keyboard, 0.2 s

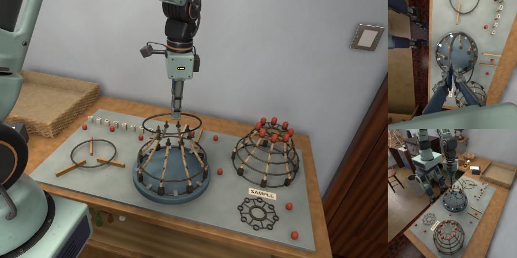R -18 406 657, -1 100 1, -16 -1 99, 5. Base. Camera 686, 5 57 82, 100 -8 0

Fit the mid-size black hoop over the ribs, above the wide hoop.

> d5 f27 s25 x5
